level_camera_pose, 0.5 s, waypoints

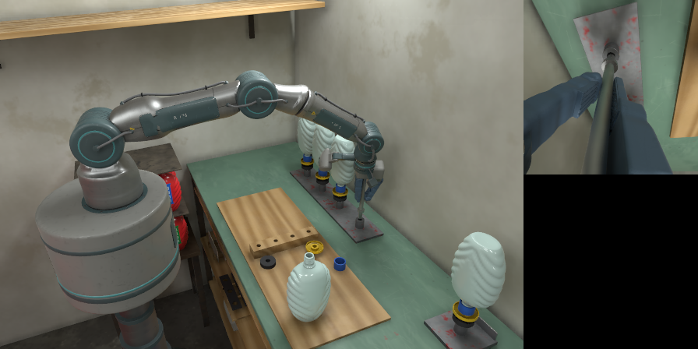R 299 733 1131, 2 97 23, -99 -1 14, 13. Base. Camera 867, -2 49 87, 100 5 0
R575683533502597523401499514013 B500500500

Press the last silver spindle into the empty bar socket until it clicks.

R575686533503597523401499514000
